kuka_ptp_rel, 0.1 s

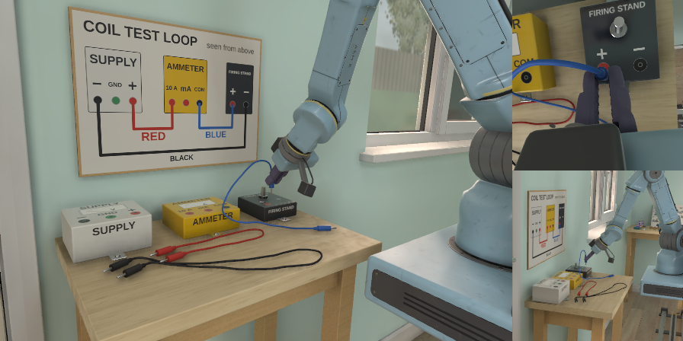R joints -65 30 -35 139 21 -23 25, 454 201 96, 65 4 -76, 7 -100 1, 11. Torso joints 506. Camera -141 685 264, 79 -58 -19, -59 -81 4

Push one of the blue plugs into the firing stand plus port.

PTP_REL {A1 -0.32, A2 1.49, A3 0.11, A4 -0.01, A5 1.64, A6 -1.89, A7 1.24}
GRIP(0.0)
